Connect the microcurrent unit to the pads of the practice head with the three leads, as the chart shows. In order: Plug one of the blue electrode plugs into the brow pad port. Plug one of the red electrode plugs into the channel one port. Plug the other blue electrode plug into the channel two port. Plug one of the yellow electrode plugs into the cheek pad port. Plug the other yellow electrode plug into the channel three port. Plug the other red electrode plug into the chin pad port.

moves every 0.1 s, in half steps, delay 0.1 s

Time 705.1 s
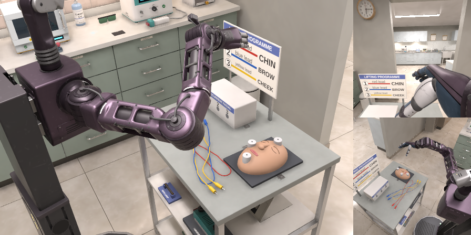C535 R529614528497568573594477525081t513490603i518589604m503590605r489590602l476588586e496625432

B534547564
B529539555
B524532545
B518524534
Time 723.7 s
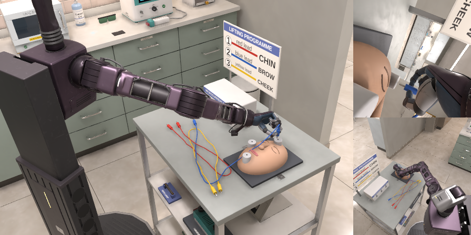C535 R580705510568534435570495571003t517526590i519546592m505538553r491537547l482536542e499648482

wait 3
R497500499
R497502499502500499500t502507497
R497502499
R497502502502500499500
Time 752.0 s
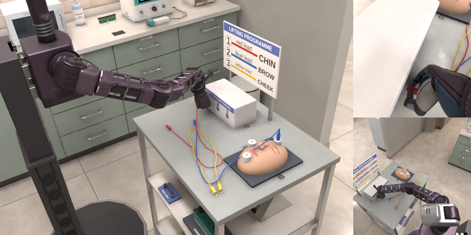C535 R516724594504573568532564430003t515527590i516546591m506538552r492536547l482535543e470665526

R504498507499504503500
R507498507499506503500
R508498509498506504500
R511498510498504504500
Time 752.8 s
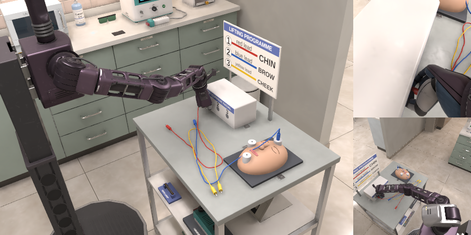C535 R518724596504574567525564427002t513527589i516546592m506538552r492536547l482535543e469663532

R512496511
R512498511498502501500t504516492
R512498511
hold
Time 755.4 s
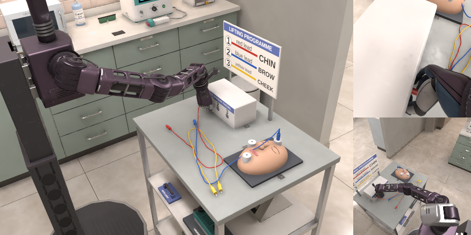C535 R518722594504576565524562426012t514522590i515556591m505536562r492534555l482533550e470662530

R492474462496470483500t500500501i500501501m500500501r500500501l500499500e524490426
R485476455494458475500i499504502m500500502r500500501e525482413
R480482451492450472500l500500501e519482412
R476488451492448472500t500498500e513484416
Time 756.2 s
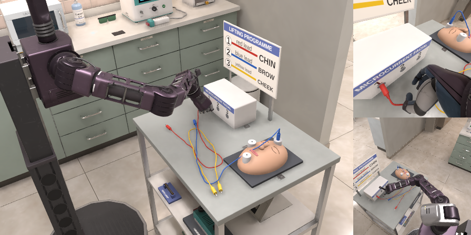C535 R512717577494582557578539451012t514522590i514557592m505536563r492534555l482533550e476658502

R474506460492446472500
R476508463493448471500
R476512466493448471500
R477518467492448472500
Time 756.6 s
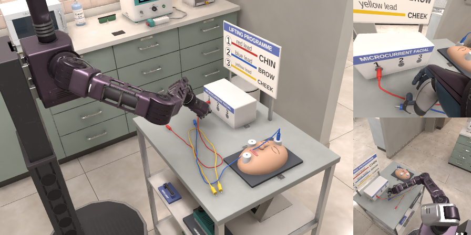C535 R507719567491587548598517487012t514522590i514557592m505536563r492534555l482533550e473657486

R479522471493452474500
R483526477495460477500
R489526486496472483500
R493520493497486492500
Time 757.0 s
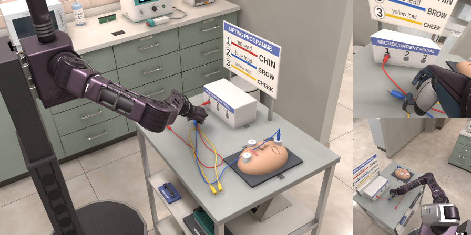C535 R504723563493590543599502513012t514522590i514557592m505536563r492534555l482533550e471657480

R496510498
hold
R498500501500500500500
hold
R499498503
R496500509
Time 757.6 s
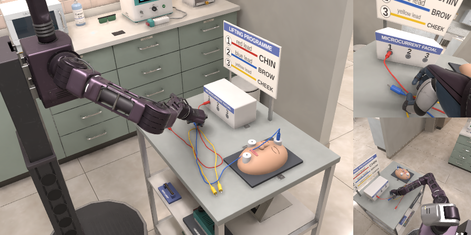C535 R504725562493591542599500517012t514522590i514557592m505536563r492534555l482533550e470658479

R496502519500502500500
R493510530500504500500
R491518539
R492530536500504500500
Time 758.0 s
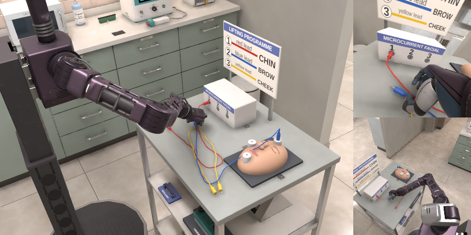C535 R503726565493591542599500516012t514522590i514557592m505536563r492534555l482533550e470660482

R493538530
R495536518e497520525
R496526509t500505500i500495500
hold
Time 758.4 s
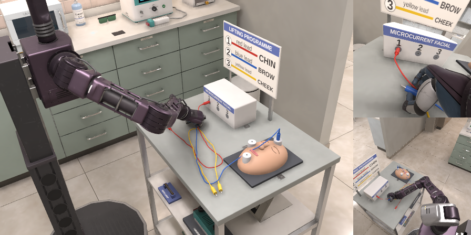C535 R502733571494591542599500514012t514522590i514557592m505536562r492534555l482533550e470665489

R496508500i501495500
Rt500498500i501495500
Rt500497500i501495500
Ri500495500
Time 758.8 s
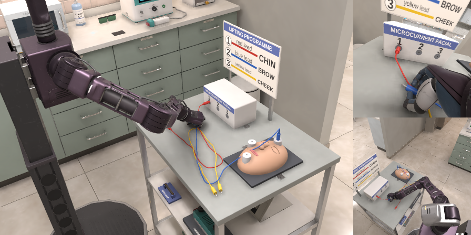C535 R503734571494591542599500514007t514524591i515550592m505536560r492534555l482533550e470666490

Ri500495500
R496506500500500500500i500495500
Rt500502499i500498499
Rt501509497i502493496m500501500r500500499l500500499
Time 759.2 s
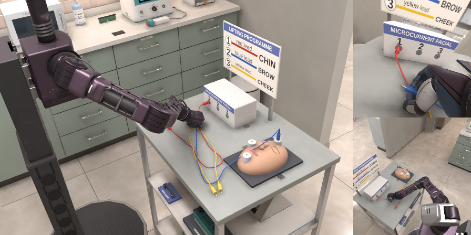C535 R503734571494591542599500514006t515523590i515547592m505536561r492534555l482533550e470666490

Rt502516494i503488492m500500498r500500497l500500498
Rt502519491i504484488m500500497
Ri503483488l501500498
Rt502518491m500500497r500500498l501501498
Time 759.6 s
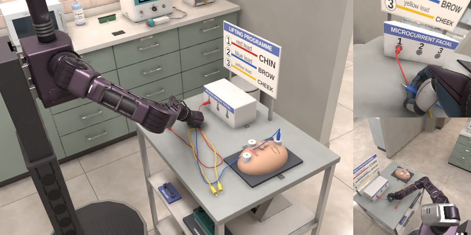C535 R503734572494590542599500514003t515526590i516546591m505537559r492534553l482533548e470666490

Rr500500498
Rm500500498r500500498l500500498
Rm500500498r500500498l500500498
hold
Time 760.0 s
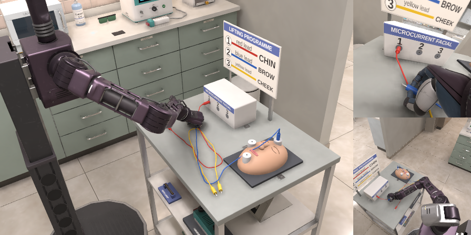C535 R502734572494590542599500514002t515527589i516546591m505537556r492534550l482534545e470666490

R497498499498502501500i504482488m500500498r500501498l500500498
R499488498499504503500
R502478499503514508500
R503472501507526515500t501514494i504485490m500501498r499501499l500501499
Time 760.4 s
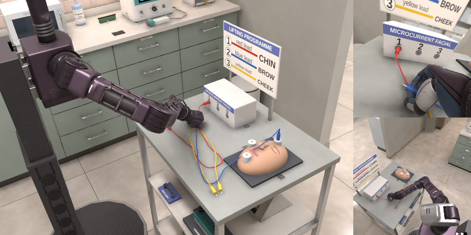C535 R503733571494590542599501512002t515527590i515546592m505537554r492534548l482534544e470665490

R503474501511536521500t500509497i502489494
R507478500512542526500i502490494r499501499
R508484502512546526500r500501499l500501500
R509488504512546526500e504500514
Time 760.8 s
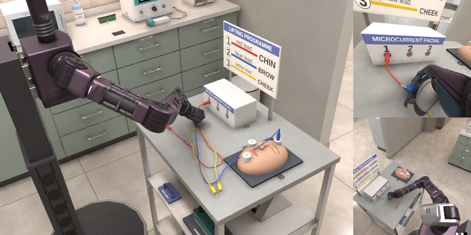C535 R504727572493585552597519483003t514526590i516546593m505538552r491536547l482535543e470665490

R509494504513546527500t502511495i502488492e504500517
R512494504513546527500t502509496i501489493e504500517
R514496503512546526500t502510496
R515498505512546526500t502512495i503487492m500500501
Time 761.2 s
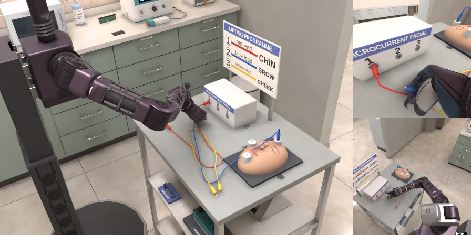C535 R507726572495579561581539456003t514526590i516546593m505538552r492536547l482535543e471665493

R516500506510546527500t502510496i502489493
R518502510510546527500t502512495i502487492
R522502512512544526500t502514493i503486490
R525502513512542523500t502516492i504484489
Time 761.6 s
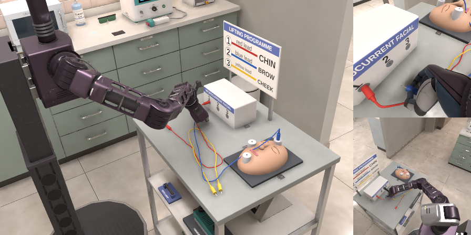C535 R511727574501574567559554440003t514526590i515546593m505538553r492536547l482535543e471667497

R526500514509534518500t502518491i504483487
R524500515505522511500t503519490i504481486
R519500511502512506500t503517491i504483487
Rt502512495i503487492m500500499
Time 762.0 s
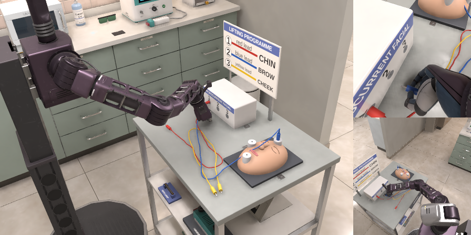C535 R517727577507571571538564433003t514527590i516546593m505538553r492536547l482535543e471668505

Rt502509496i502490494
hold
hold
R507492500499504503500
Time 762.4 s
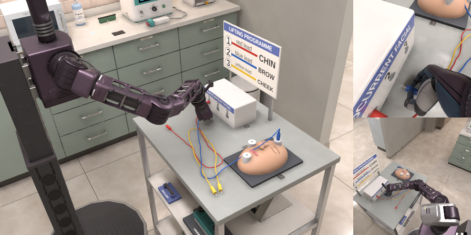C535 R517727577507571571537564433003t514526590i515546593m505538552r492536547l482535543e471668505

R516484499497506507500
R523482502494508509500
R521486503494508509500
R513490506
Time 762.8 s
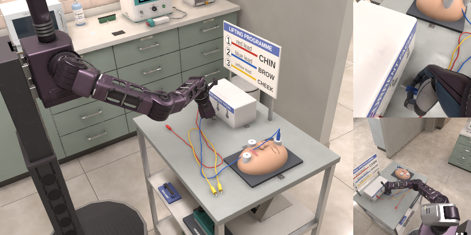C535 R521724577507573568530564429003t514526590i515546593m505538552r492536547l482535543e472665510

R504496502
hold
R497498499500500500500
hold
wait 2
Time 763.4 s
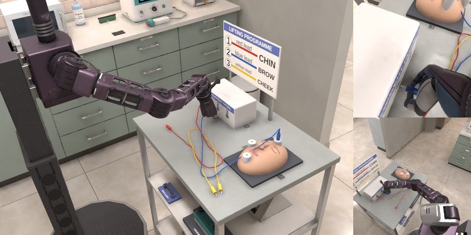C535 R522724577506573568529564429003t514526590i515546593m505538552r492536547l482535543e473665511

R499500503
hold
R503498505
R503498505
R505498504
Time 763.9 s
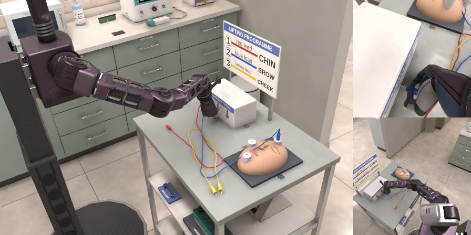C535 R523724578506573568529564429003t514526590i515546593m505538552r492536547l482535543e472665512

R504498502
R502498503
R503498505500502500500
R503498505498504501500
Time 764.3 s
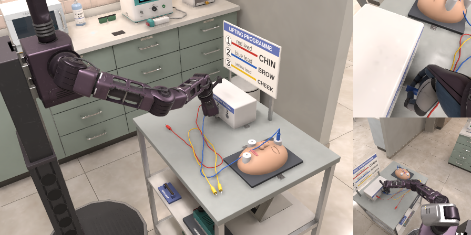C535 R524724578506573568529564429003t514526590i515546593m505538552r492536547l482535543e473665513

R503498505t501510496i502489493m500500501
R504498507498504504500t502512495i503487492
Rt502514494i503485490
Rt503515492i503484488
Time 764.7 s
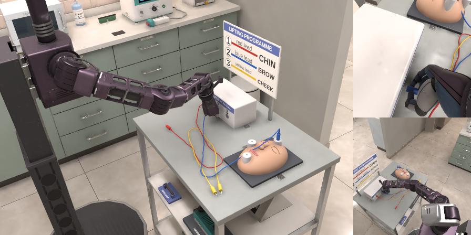C535 R525724579507574567525563427003t512527590i515546593m505538553r492536547l482535543e473664516

R500500504t504517491i504482487
Rt504519490i504481486
hold
hold
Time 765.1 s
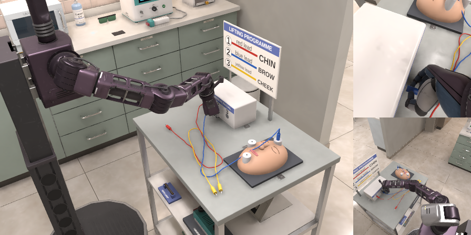C535 R525724579507574567525563427002t512527590i516546593m505538553r492536547l482535543e472664517

R502496506500502500500
R504496507498504501500
R506496510498504504500
R509498511498504504500
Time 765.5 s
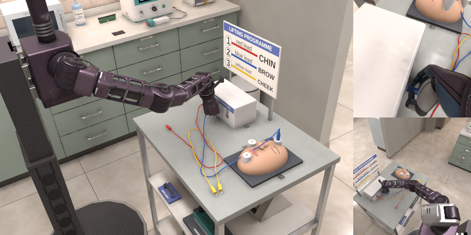C535 R525724579507575566523563426002t511527590i516546593m505538553r492536547l482535543e472664519

R510498512498506504500
R510496512499506503500
R511496514499504503500
R514496515499504503500
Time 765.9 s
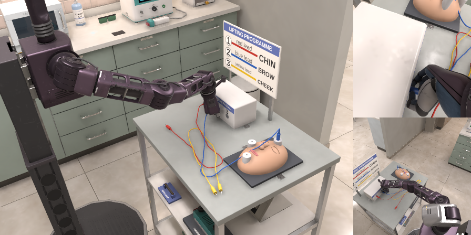C535 R526724580507576565519563424001t510528589i516546593m505538553r492536547l482535543e472663522

R514498515498504504500
R511496514498504501500t508518491
R511498514
R510498512500502500500t508517491i504481486
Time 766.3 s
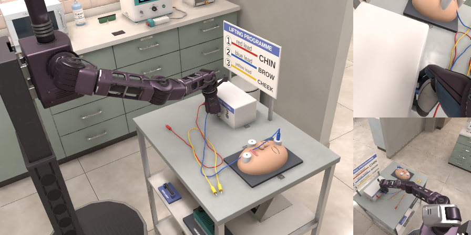C535 R527724580508577563515562423001t509529589i516546593m505538553r492536547l482535543e472661527

hold
hold
hold
R500498507
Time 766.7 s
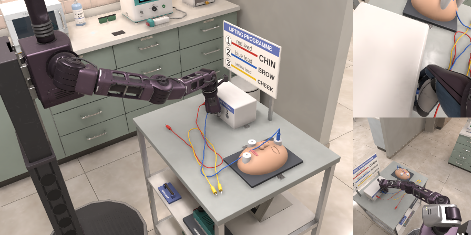C535 R527724580508577563514562423001t508529589i516546593m505538553r492536547l482535543e471661528

R493498504t506513494i503485490
R492498503t502504498i501494497
Rt499499500i500501500
R496498505500498500500t499497500i500503500
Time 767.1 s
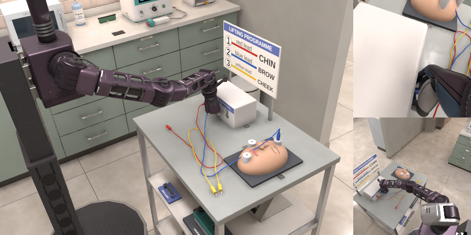C535 R527724580508577563515562423002t508528589i515547593m505538553r492536547l482535543e472662524

Rt499495501i500504500
Rt503492501i499508498m500499504r500500503l500498502
Rt505497501i499508498m500500505r500499503l500499502
Rt505501501i499505499m500499504r500498506l500498505
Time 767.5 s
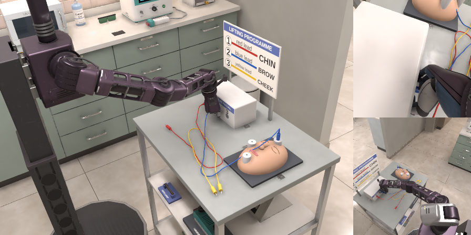C535 R527724581508577564515562423011t509522590i515554592m505537555r492536548l482534544e472662525

R497498499t504500501i499503500m500498505l501499503
R501496497m500499506r500500503
R501492494t504498500m500499506r500500502l500500501
Rt504498500m500501505r500500502l500500502
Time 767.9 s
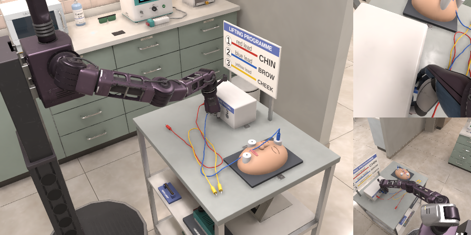C535 R527723580508577563515562423013t512522591i514558592m505536562r492534554l482533547e472662524

Rm500501502
Rm500501499
Rl500500501
Rt504499500
R500492493500500500500t502501500i500498500e508490490
R501484480500496500500t501505499i501495499m500500498r500500499l501500499e512486471
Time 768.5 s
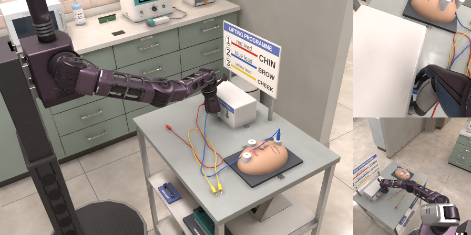C535 R527723580508577563516562423014t514521590i514558592m505537563r492534555l482533550e473661523

R504476457500484500500t501509498i501492497m500500497r500500497l501500498e518480443
R500476433499468498500t500499500i500501500m500500501r500500501l500500501e521474418
R499478413497456495500t500497501m500500502l500500501e516472399
R496482401496450493500i499504502m500500502r500500502e508474393
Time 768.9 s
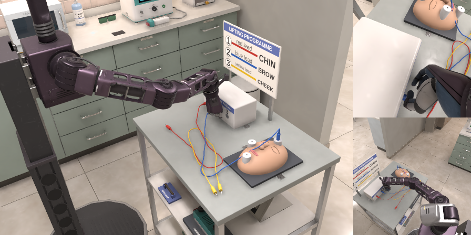C535 R527719570499577563527561426008t514525589i515554590m505536562r492534555l482533549e476657507

R495486396495448492500e496482393
R496488393494450490500t500499500e489482398
R493490393490452488500
R493492393489452486500
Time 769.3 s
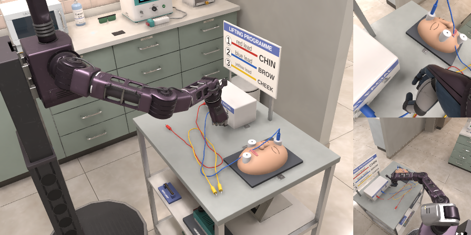C535 R526717548484581557556555438012t514522590i514557592m505537563r492534556l482533550e475653487

R491494394485454484500
R491496394482456483500
R493496396478458481500
R491498397474458481500
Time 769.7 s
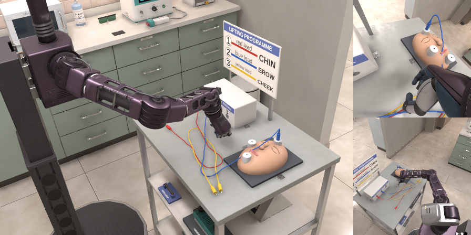C535 R525716526478588541579541454012t514522590i514557592m505537563r492534556l482533550e469649470

R490500399469460482500
R490502402467462481500
R490502407465464482500
R488504408461466484500
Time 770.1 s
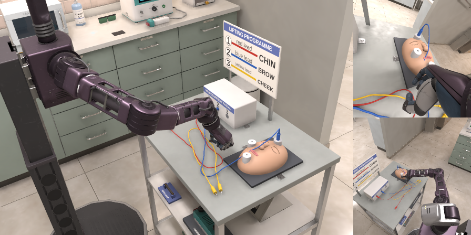C535 R524717505482597515594521472012t514522590i514557592m505537563r492534556l482533550e462645459

R489506412457468485500
R491508416453468485500
R491512423450470489500
R491514427449472490500
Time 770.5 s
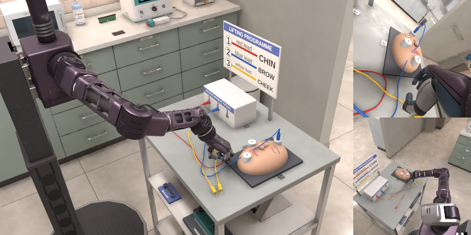C535 R522718488491599486599507488012t514522590i514557592m505537563r492534556l482533550e458643454

R491516434450476492500
R492520443451478494500
R494522457457482496500
R495522474470488498500
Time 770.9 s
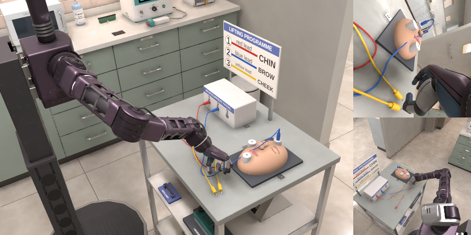C535 R521722471503586449600500507012t514522590i514557592m505537563r492534556l482533550e457645453

R497516488483494499500
R498508497
hold
hold
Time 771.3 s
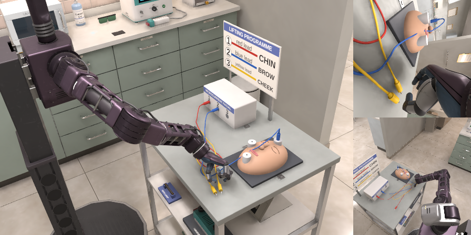C535 R521724468506580440599501511012t514522590i514557592m505537563r492534556l482533550e457646454

hold
R499508503499500498500
R499518503
R499532503
R499540503
